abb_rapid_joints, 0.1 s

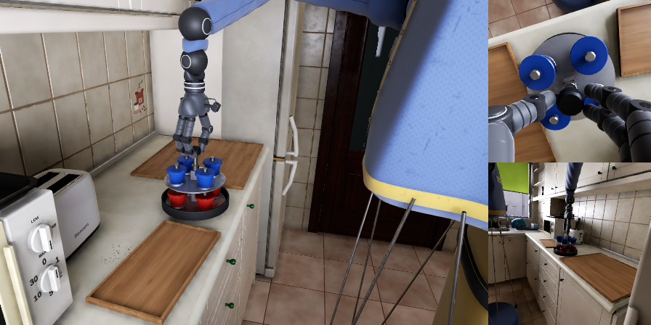R joints 104 31 -116 114 -68 3 89, 675 -113 1093, 0 0 -100, 14 99 0, 37, tips 0 -31 177, 15 29 178, -15 30 178. Torso joints 903. Base. Camera 156 759 1462, 35 -86 -38, -92 -39 4
MoveAbsJ [103.7,30.7,-115.9,114.2,-68.2,3.1,89.4], vmax, fine, tool0;
g_MoveTo 37.3;
Set_thumb [0.0,-30.6,176.8];
Set_index [15.2,28.7,177.7];
Set_middle [-15.2,29.8,178.4];
Set_torso [902.6];
Set_base [0.0,0.0,0.0];

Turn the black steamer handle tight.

MoveAbsJ [105.3,30.0,-118.0,114.4,-66.4,3.9,65.4], vmax, fine, tool0;
g_MoveTo 38.6;
Set_thumb [0.0,-31.1,176.9];
Set_index [15.2,28.6,177.6];
Set_middle [-15.2,30.0,178.4];
Set_torso [901.7];
